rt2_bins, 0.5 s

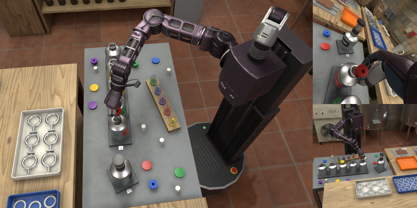R 562 -193 226, -1 0 -100, 79 61 -1, 34, tips 12 15 104, 20 62 105, 5 62 105, -9 36 47, -18 35 43. Base. Camera 715 400 1250, -27 -45 -85, -88 47 4

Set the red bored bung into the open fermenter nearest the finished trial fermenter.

0 137 138 124 128 127 130 194 128 128 128 128 128 128 128 128 128 128 128 128 128 128 128 128 128 128
